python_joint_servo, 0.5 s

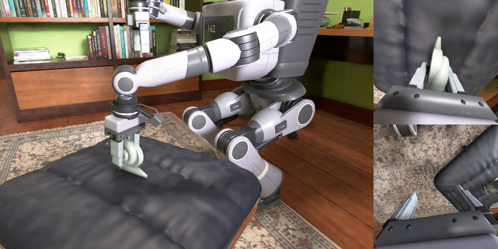R joints 106 13 -86 80 -76 100 -110, 450 -38 728, 0 0 -100, 0 100 0, 94. L joints 80 31 -94 46 95 -71 -44, 602 314 481, 8 -11 -99, 84 54 1, 45. Torso joints 20. Camera 701 935 806, -38 -85 -36, -91 41 0
right.servo_j([1.846, 0.218, -1.498, 1.403, -1.324, 1.743, -1.925])
right.gripper.move(0.094)
left.servo_j([1.394, 0.549, -1.648, 0.808, 1.665, -1.242, -0.767])
left.gripper.move(0.045)
torso.move(0.020)

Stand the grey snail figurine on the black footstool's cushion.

right.servo_j([1.847, 0.219, -1.497, 1.405, -1.324, 1.743, -1.925])
left.servo_j([1.386, 0.547, -1.643, 0.803, 1.659, -1.238, -0.769])
left.gripper.move(0.035)
